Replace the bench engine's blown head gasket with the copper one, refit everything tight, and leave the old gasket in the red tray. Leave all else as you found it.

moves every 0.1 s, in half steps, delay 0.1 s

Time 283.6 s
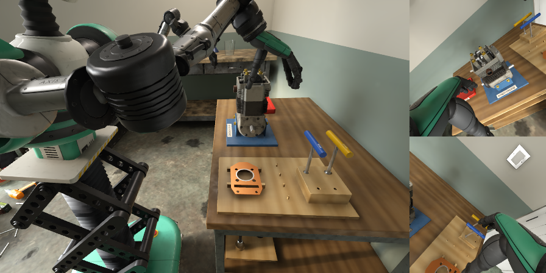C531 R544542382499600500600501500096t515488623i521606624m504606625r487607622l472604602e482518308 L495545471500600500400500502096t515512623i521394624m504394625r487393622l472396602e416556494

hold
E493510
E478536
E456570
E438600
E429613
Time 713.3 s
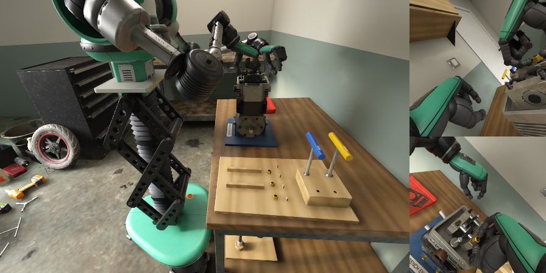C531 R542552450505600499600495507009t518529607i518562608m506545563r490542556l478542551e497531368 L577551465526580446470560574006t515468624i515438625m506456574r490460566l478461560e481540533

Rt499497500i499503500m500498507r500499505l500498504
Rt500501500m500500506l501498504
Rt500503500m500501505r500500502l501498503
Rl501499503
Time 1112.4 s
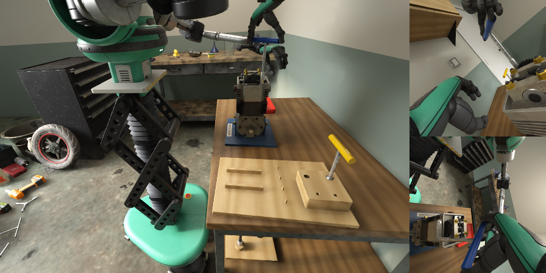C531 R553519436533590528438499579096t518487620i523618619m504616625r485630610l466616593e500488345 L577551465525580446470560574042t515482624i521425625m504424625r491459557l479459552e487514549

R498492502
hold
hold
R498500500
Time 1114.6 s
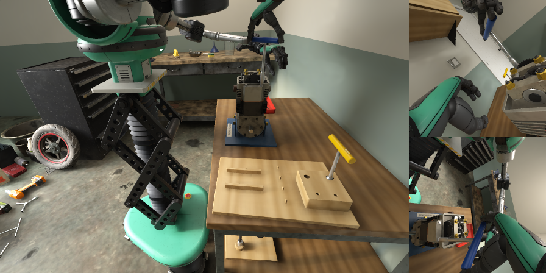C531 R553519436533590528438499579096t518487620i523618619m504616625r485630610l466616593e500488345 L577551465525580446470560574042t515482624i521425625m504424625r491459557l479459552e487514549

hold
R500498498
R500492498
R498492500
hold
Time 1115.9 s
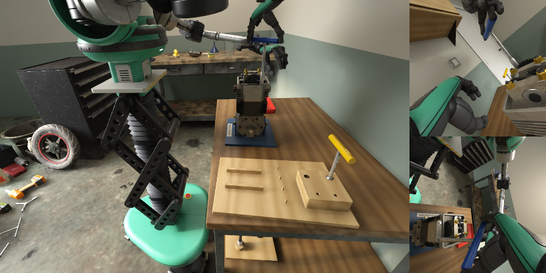C531 R553519436533590528438499579096t518487620i523618619m504616625r485630610l466616593e499488345 L577551465525580446470560574042t515482624i521425625m504424625r491459557l479459552e487514549

hold
R500498500
R500492500
hold
hold
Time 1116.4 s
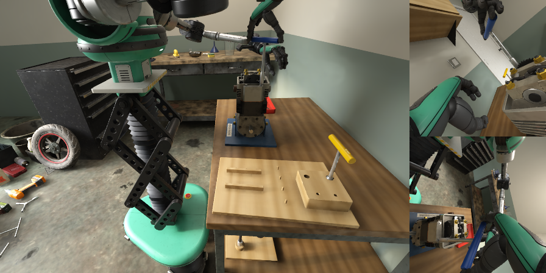C531 R553518436533590528438499579096t519487620i523618619m504616625r485630610l466616593e499488345 L577551465525580446470560574042t515482624i521425625m504424625r491459557l479459552e487514549

hold
R498500500
R498502500
R498504500
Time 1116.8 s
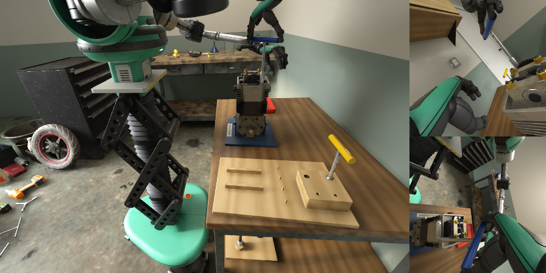C531 R553518436533590528438499579096t519487620i523618619m504616625r485630610l466616593e499488345 L577551465525580446470560574042t515482624i521425625m504424625r491459557l479459552e487514549

R500504500
R500504500
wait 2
R500498500
R500492500
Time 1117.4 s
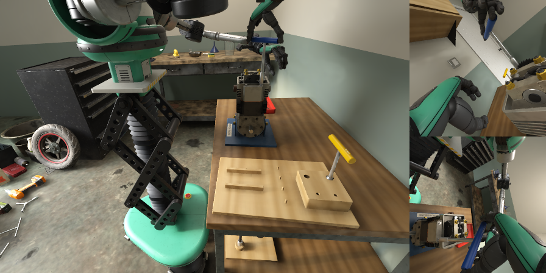C531 R553519436533590528438499579096t518487620i523618619m504616625r485630610l466616593e499488345 L577551465525580446470560574042t515482624i521425625m504424625r491459557l479459552e487514549

hold
hold
hold
R498500500
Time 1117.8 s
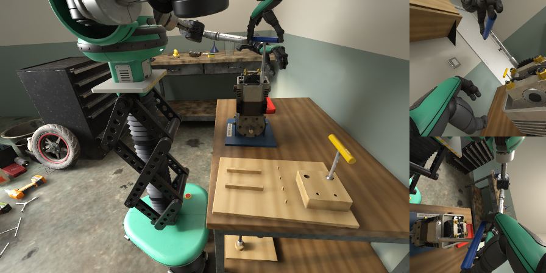C531 R553518436533590528438499579096t519487620i523618619m504616625r485630610l466616593e499488345 L577551465525580446470560574042t515482624i521425625m504424625r491459557l479459552e487514549

R498502500
R500504500
R500504498
hold
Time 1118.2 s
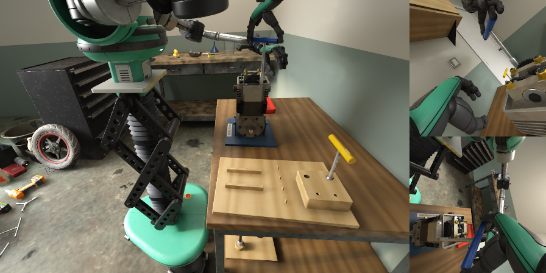C531 R553518436533590528438499579096t519487620i523618619m504616625r485630610l466616593e499488345 L577551465525580446470560574042t515482624i521425625m504424625r491459557l479459552e487514549

R498504500
hold
R500502500
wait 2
R500502500500510500500
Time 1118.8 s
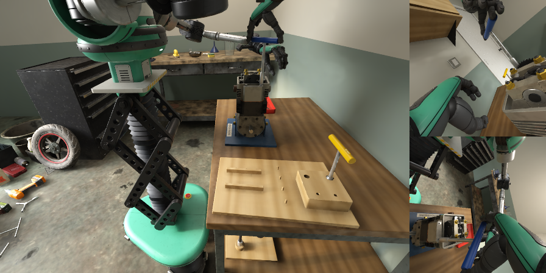C531 R553519436533590528438499579096t518487620i523618619m504616625r485630610l466616593e499488345 L577551465525580446470560574042t515482624i521425625m504424625r491459557l479459552e487514549

R500504500500520500500e489492483
R498502500500526500500
R498502500500528500500
R500502500500526500500
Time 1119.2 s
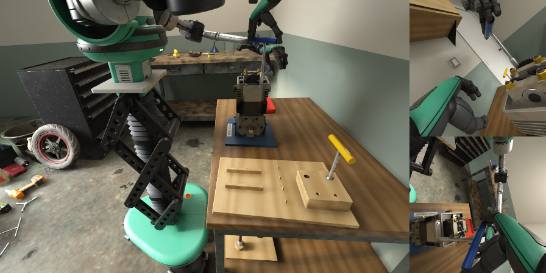C531 R553519436537590522451499587096t518487620i523618619m504616625r485630610l466616593e497487342 L577551465525580446470560574042t515482624i521425625m504424625r491459557l479459552e487514549

R500502500500522500500
R500502500500514500500
hold
hold
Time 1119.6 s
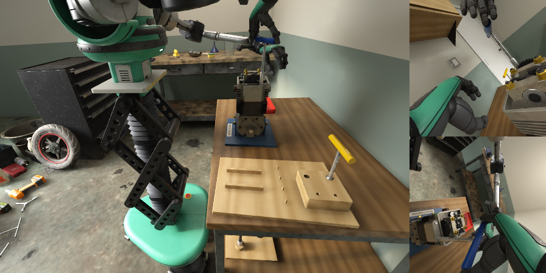C531 R553519436539590519461498592096t518487620i523618619m504616625r485630610l466616593e496486340 L577551465525580446470560574042t515482624i521425625m504424625r491459557l479459552e487514549

R500490500
R500480500
R500478500
R500488500
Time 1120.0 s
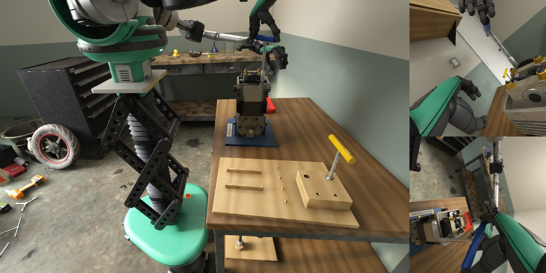C531 R553516436539590518461498592096t519487620i523618619m504616625r485630610l466616593e496485340 L577551465525580446470560574042t515482624i521425625m504424625r491459557l479459552e487514549

hold
hold
R498498500500486500500
R500496500500470500500
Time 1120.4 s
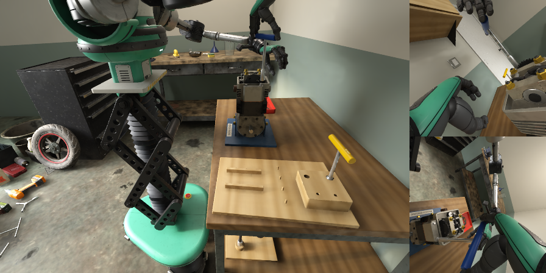C531 R553516436539590519458499591096t519487620i523618619m504616625r485630610l466616593e496485341 L577551465525580446470560574042t515482624i521425625m504424625r491459557l479459552e487514549

R500494502498458500500e518504527
R500494502498456500500
R500494502498458500500
R500496500500466500500
